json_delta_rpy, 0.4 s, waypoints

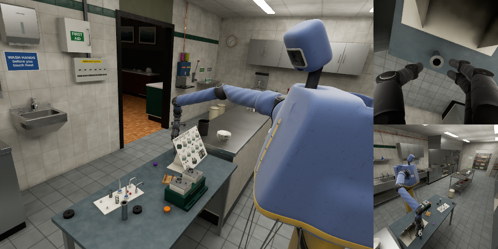R 851 -781 160, 0 1 -100, -10 99 1, 57, tips 0 -41 177, 15 39 178, -15 39 178. Base. Camera 250 842 921, 28 -90 -34, -94 -32 8

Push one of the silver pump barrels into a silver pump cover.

{"arm": {"position": {"x": -0.1, "y": 0.4, "z": -9.9}, "rotation": {"roll": -0.2, "pitch": 0.0, "yaw": 0.0}, "thumb": {"thumb_x": 0.0, "thumb_y": 0.3, "thumb_z": -0.1}, "index": {"index_x": 0.0, "index_y": -0.4, "index_z": -0.1}}}
